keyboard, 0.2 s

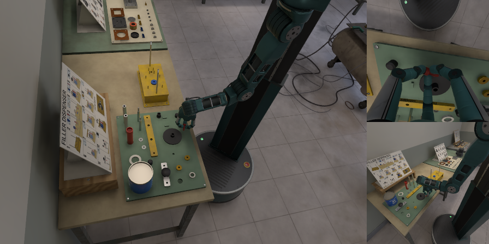R 160 1154 840, 0 100 0, -12 0 -99, 10, tips 0 -14 152, 11 6 152, -12 7 152. Base. Camera 1974, 11 80 59, 99 -13 0

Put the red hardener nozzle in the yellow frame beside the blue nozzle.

> a3 r9 s2 i3 q3 x10
